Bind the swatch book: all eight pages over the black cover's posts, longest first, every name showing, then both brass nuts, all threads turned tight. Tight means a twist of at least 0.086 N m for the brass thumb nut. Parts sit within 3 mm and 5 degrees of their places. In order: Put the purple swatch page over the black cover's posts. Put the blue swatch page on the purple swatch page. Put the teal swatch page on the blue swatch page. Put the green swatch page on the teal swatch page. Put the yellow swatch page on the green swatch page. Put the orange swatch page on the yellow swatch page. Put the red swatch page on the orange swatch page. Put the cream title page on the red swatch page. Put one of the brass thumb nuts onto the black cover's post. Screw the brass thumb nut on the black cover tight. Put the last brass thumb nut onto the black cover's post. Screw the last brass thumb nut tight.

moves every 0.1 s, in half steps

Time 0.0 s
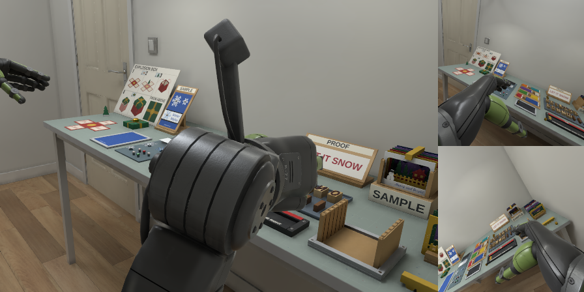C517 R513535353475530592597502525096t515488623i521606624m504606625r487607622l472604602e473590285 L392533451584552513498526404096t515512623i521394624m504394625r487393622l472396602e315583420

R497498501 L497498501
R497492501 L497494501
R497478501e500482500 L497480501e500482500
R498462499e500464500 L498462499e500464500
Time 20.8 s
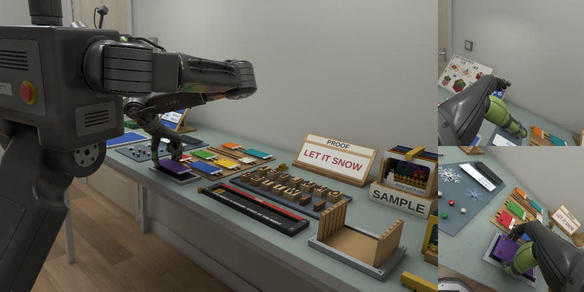C517 R461595509502600500572499570052t515513625i523580625m507580625r490542557l478541552e513526477 L435516566585552508493526404096t515512623i521394624m504394625r487393622l472396602e356565539

R499510499
R500508497
hold
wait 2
Rt500504500i500498500m500498500
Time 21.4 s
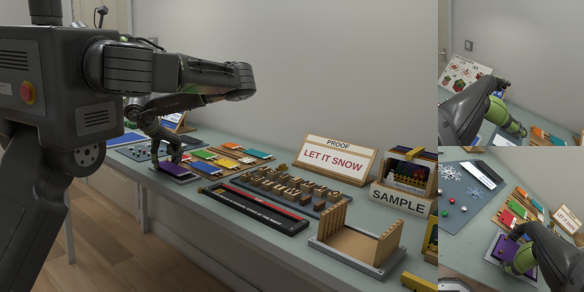C517 R461597509502600500572499570052t515513625i523580625m507580625r490542557l478541552e513527477 L435516566585552508493526404096t515512623i521394624m504394625r487393622l472396602e356565539

Rt500501500i500499500m500499500
Rt500498500i500502500m500502500
Rt500496500i500504500m500504500
Ri500504500m500504500
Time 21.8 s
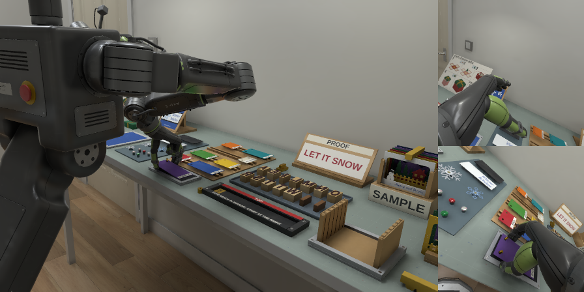C517 R461597509502600500572499570057t515511625i524582625m507582625r490542557l478541552e513527477 L435516566585552508493526404096t515512623i521394624m504394625r487393622l472396602e356565539

Rr500499501l500499501
Rr500500503l501498503
Rr500500504l500499503
R501490499r500499503l501498503
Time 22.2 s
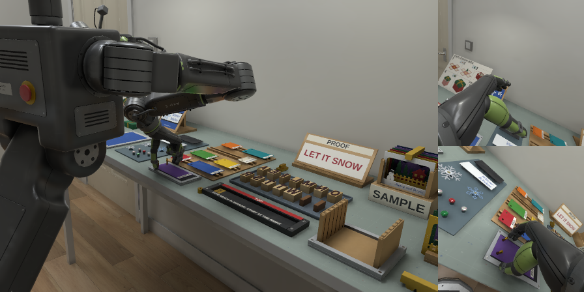C517 R461597509502600500572498570061t515508625i524585625m507585625r490542560l478540554e513527477 L435516566585552508493526404096t515512623i521394624m504394625r487393622l472396602e356565539

R501478499r500500502l501498503e501480501
R508466500r500500502l501499503e504454501
R520458503r500500502e514442491
R547466507r500500502
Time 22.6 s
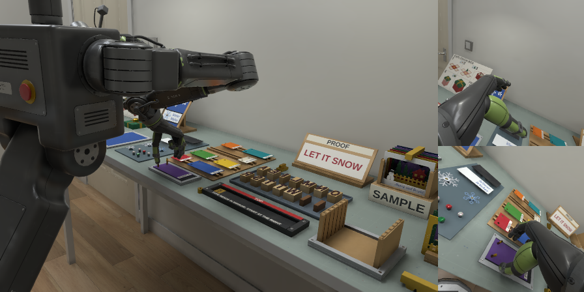C517 R463591510502600501572498570061t515508625i524585625m507585625r490542563l479538558e514519476 L434516566585552508493526404096t515512623i521394624m504394625r487393622l472396602e356565539

R579486514r500500502l500500501
R595500518501500501500l500500501
R591504516r500499501e553498423
R569508512r500499501l500501501e536508440 Le501500501
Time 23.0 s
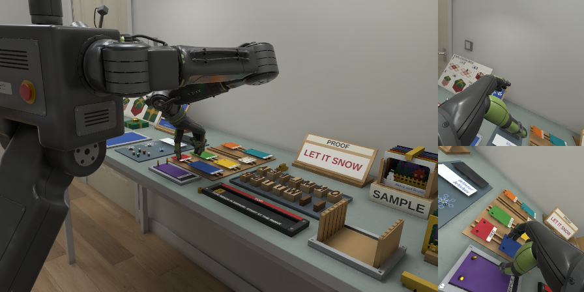C517 R481590514501600501572499570061t515508625i524585625m507585625r490541565l479538559e525515462 L435516566585552508493526404096t515512623i521394624m504394625r487393622l472396602e355565539

R545516508
R523518503
R510512501
R501512499
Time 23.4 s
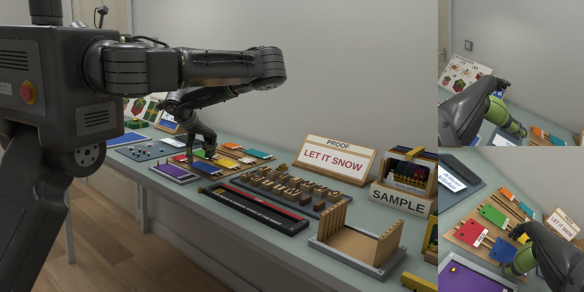C517 R488593515501600501572498570061t515508625i524585625m507585625r490541566l479539560e528517457 L435516566585552508493526404096t515512623i521394624m504394625r487393622l472396602e356565539

R499510499
R499506499
hold
hold
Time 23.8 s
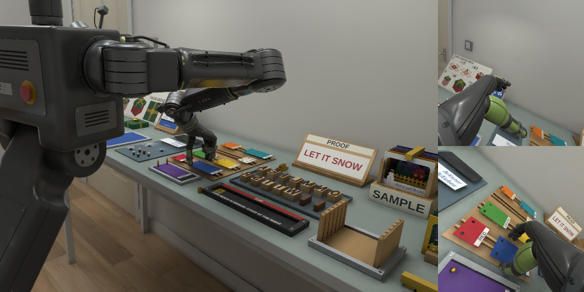C517 R488595515501600501572498570061t515508625i524585625m507585625r490540566l479539560e528518457 L435516566585552508493526404096t515512623i521394624m504394625r487393622l472396602e356565539

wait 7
R499500499499500501500
R497504500499498504500
R497508500499498504500
R499510499
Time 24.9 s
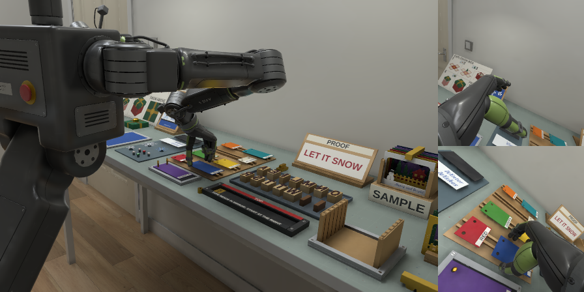C517 R487596516499600500571501570061t515508625i524585625m507585625r490540566l479539560e528518457 L435516566585552508493526404096t515512623i521394624m504394625r487393622l472396602e356565539

R499510499
R499508499
R499506499
R500504497
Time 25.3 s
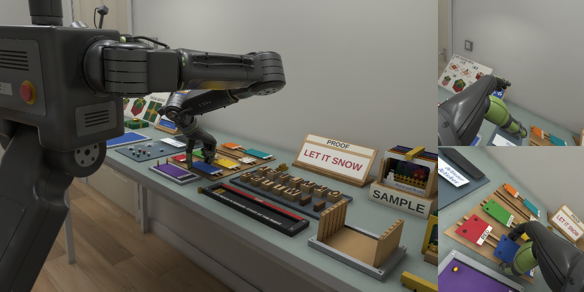C517 R487598516499600500571501570061t515508625i524585625m507585625r490540566l479539560e528520458 L435516566585552508493526404096t515512623i521394624m504394625r487393622l472396602e356565539

R500502497
R500502497
hold
R499498499
Rm499500500
hold
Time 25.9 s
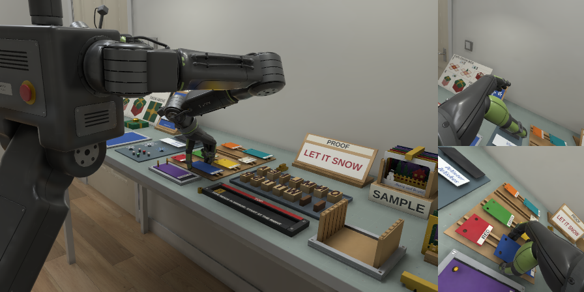C517 R487599516499600500571501570061t515508625i524585625m506585625r490540566l479539560e528520458 L435516566585552508493526404096t515512623i521394624m504394625r487393622l472396602e356565539

hold
R500498497
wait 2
R500496497503502497500
hold
R499496499503500497500
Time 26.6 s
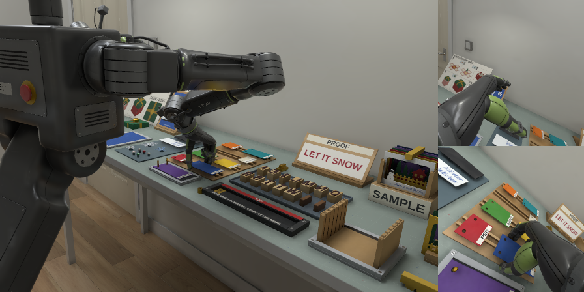C517 R487598515500600501572499570061t515508625i524585625m506585625r490540566l479539560e528520458 L435516566585552508493526404096t515512623i521394624m504394625r487393622l472396602e356565539

hold
R499498499500500500500
hold
hold
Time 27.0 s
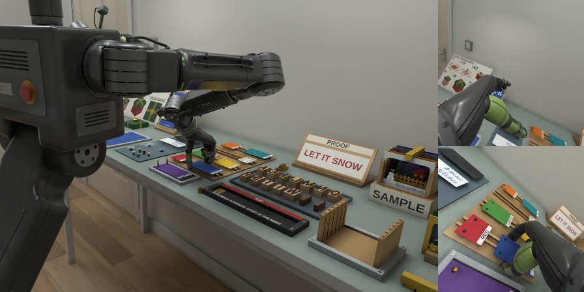C517 R487598515501600501572498570061t515508625i524585625m506585625r490540566l479539560e527520458 L435516566585552508493526404096t515512623i521394624m504394625r487393622l472396602e356565539

Rt500504500i500495500m501495500
hold
Ri500495500m500495500
Rt500504500i500495500m500495500
Rt500499500i500499500m499500500
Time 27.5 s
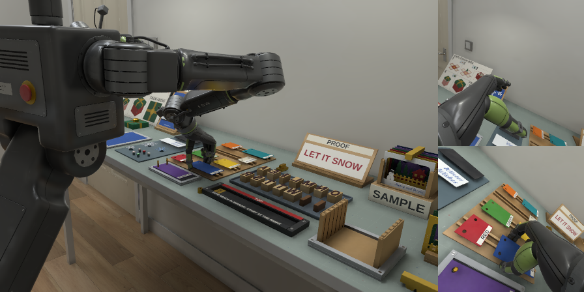C517 R487598515501600501572498570054t515511625i524580625m506580625r490540566l479539560e527520458 L435516566585552508493526404096t515512623i521394624m504394625r487393622l472396602e356565539

Rt500504500i500499500m500499500l500500499
R500498497t500508499i500498500m500498499r500500497l500500497
Rl501500497
Rt500508499i500496499m500495499r500500497
Ri500495500r500500497l501501498
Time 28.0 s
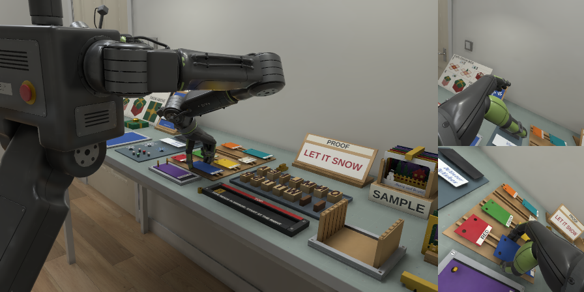C517 R487598515501600501572498570052t515512624i524579625m506579625r490540562l479539557e528520458 L435516566585552508493526404096t515512623i521394624m504394625r487393622l472396602e356565539

Rl500500498
Rt501507500r500500497l500500498
Rr500500497l500500498
R499494499
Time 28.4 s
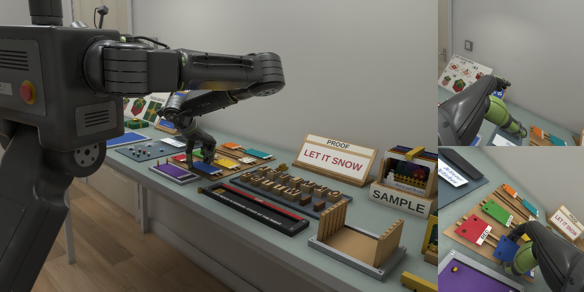C517 R487598515501600501572499570052t515511625i524578626m506579625r490540559l479540554e528520458 L435516566585552508493526404096t515512623i521394624m504394625r487393622l472396602e356565539

R499482499
R494468497t501508499r500501499l500501499
R480458494
R459458490
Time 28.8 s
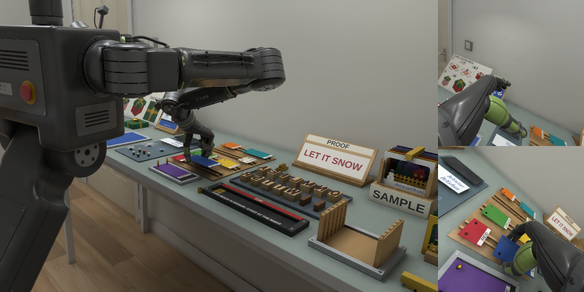C517 R484591515501600502572498570052t516511624i524579626m506579625r490541558l478541553e527517458 L435516566585552508493526404096t515512623i521394624m504394625r487393622l472396602e356565539

R429472483t500508500m500497500r499501499
R411490479
R412498481
R429500483
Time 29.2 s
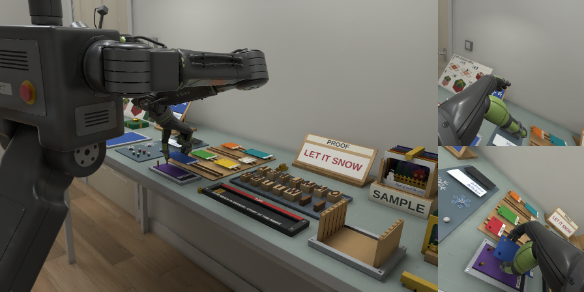C517 R467589511501600502572498570052t515512625i524579626m506579626r490542557l478541553e520519470 L434516566585552508493526404096t515512623i521394624m504394625r487393622l472396602e356565539

R448502488
R467504490
R484508493
R493510496
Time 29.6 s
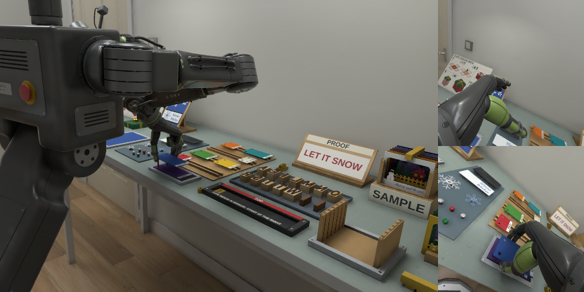C517 R461591510501600501572499570052t515512625i524579626m506579626r490542557l478541553e514522477 L434516566585552508493526404096t515512623i521394624m504394625r487393622l472396602e356565539

R499508499
R500506497
hold
hold
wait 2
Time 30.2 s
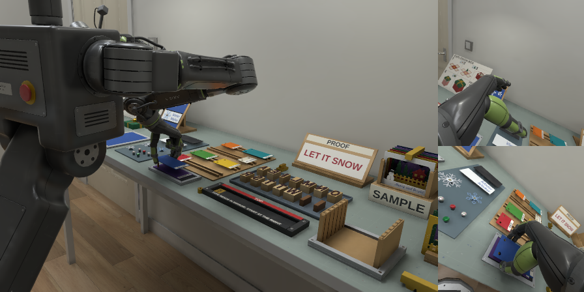C517 R460592510501600501572499570052t515512625i524579626m506579626r490542557l478541553e513523477 L434516566585552508493526404096t515512623i521394624m504394625r487393622l472396602e356565539

R501498499
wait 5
R501502499
R503506500
R503506500
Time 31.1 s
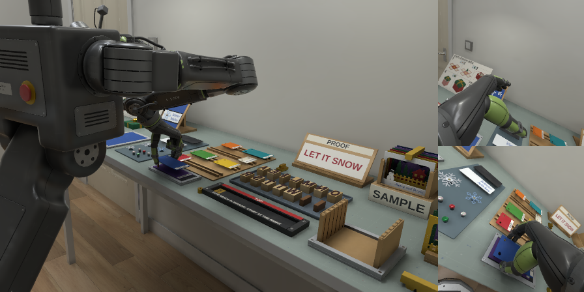C517 R461593510501600501572499570052t515512625i524579626m506579626r490542557l478541553e514523477 L434516566585552508493526404096t515512623i521394624m504394625r487393622l472396602e356565539

R501506499
R500506497
R500506497
R500508497
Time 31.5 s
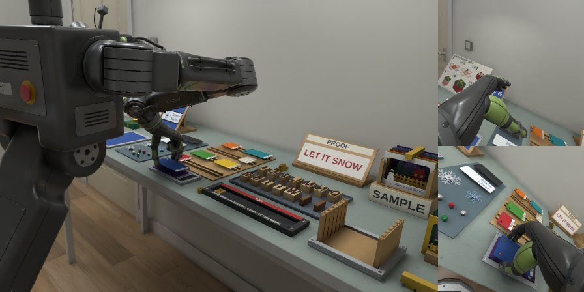C517 R461595510501600501572499570052t515512625i524579626m506579626r490542557l478541553e514524477 L435516566585552508493526404096t515512623i521394624m504394625r487393622l472396602e356565539

R500510497
R499510499
R499508499
hold
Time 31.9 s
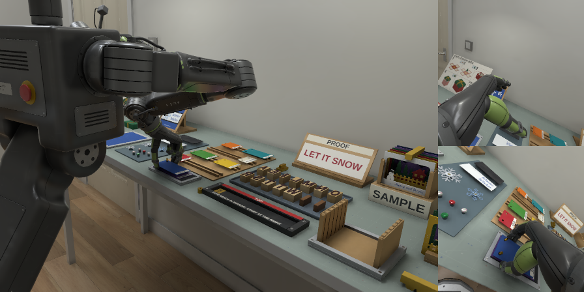C517 R461597510501600501572499570052t515512625i524579626m506579626r490542557l478541553e513526477 L435516566585552508493526404096t515512623i521394624m504394625r487393622l472396602e356565539

hold
Rt501507499i499497499
Rt501503500i500498500m500498500
Rt500499500i500501500m500501500
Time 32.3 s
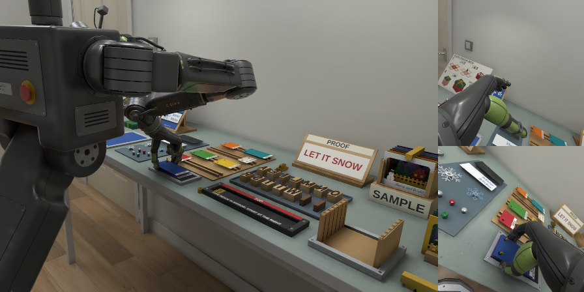C517 R461597510501600501572499570053t516511624i524579625m506579626r490542557l478541553e513526477 L435516566585552508493526404096t515512623i521394624m504394625r487393622l472396602e356565539

Rt500497500i500503500m500503500
Rt500496500i500504500m500505500
hold
Rt499499500i500504500m500503500r500500502l500500502
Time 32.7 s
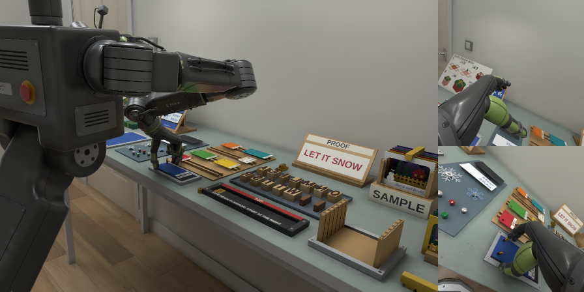C517 R461597510501600501572499570061t516508625i524583626m506584626r490542557l478541553e513526477 L435516566585552508493526404096t515512623i521394624m504394625r487393622l472396602e356565539

Rt499501500l500500503
Ri500501500r500499506l500499503
R500488497r500500504l500500503
R501474499r500500503
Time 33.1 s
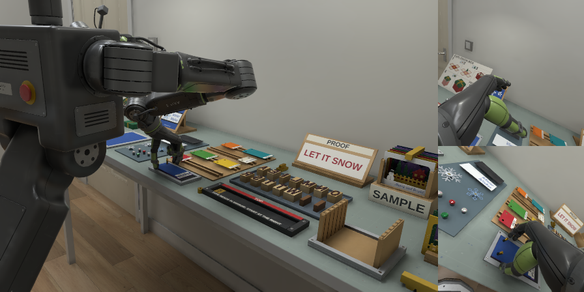C517 R461596510501600501572499570062t515508625i524585626m507585626r490541562l478540556e513525477 L435516566585552508493526404096t515512623i521394624m504394625r487393622l472396602e356565539

R510462504r500500502l500500502
R521456510r500500502
R545468525
R574486542r500499501l501500501
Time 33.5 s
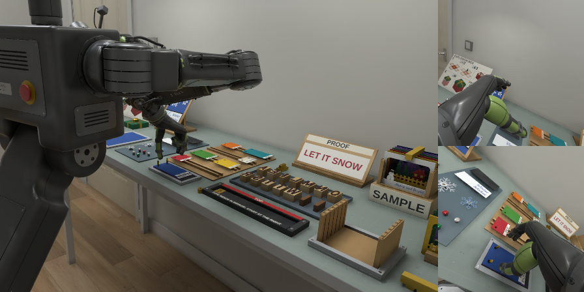C517 R466589513501600501572499570061t515508625i524585626m507585626r490541565l478540558e517519473 L434516566585552508493526404096t515512623i521394624m504394625r487393622l472396602e356565539

R589498552r500499501
R594500553l501499501
R592500552r500500501
R591500553
